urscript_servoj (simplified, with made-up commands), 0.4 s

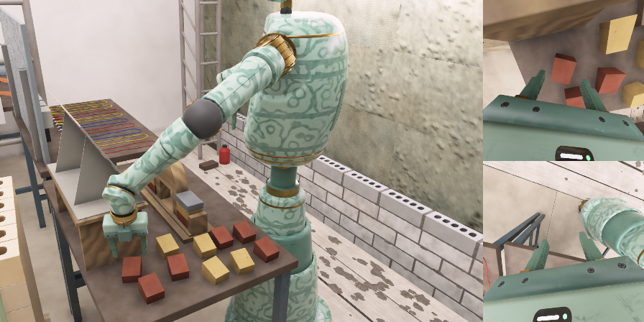R joints 45 72 -80 121 83 -81 2, 296 -332 181, -1 0 -100, -96 27 1, 59. L joints 54 66 -96 66 119 -52 -65, 371 517 92, 5 -14 -99, -94 -35 1, 68. Torso joints 473. Base. Camera -108 1388 800, 17 -90 -41, -98 -20 2
right: servoj([0.7916, 1.2620, -1.3887, 2.1191, 1.4432, -1.4213, 0.0396])
right: rq_move(118)
left: servoj([0.9439, 1.1509, -1.6795, 1.1442, 2.0689, -0.8997, -1.1393])
left: rq_move(97)
set_torso([0.473])
set_base([0.000, 0.000, 0.0000])

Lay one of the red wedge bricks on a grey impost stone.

left: servoj([0.9076, 1.0984, -1.6621, 1.0689, 2.0901, -0.8792, -1.1900])
set_base([0.000, 0.000, -0.0003])
